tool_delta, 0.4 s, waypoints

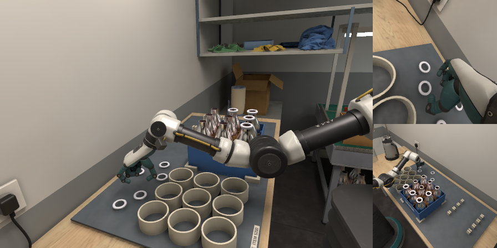R -180 436 620, 1 100 -1, -99 0 -15, 32, tips 15 14 108, 15 79 109, 7 43 74, -10 40 66, -21 39 60. Base. Camera 1409, -2 36 93, 100 5 0

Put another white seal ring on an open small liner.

R499502563500499503501t500500500i500501500m500500499r500500500l500500500 B500500500
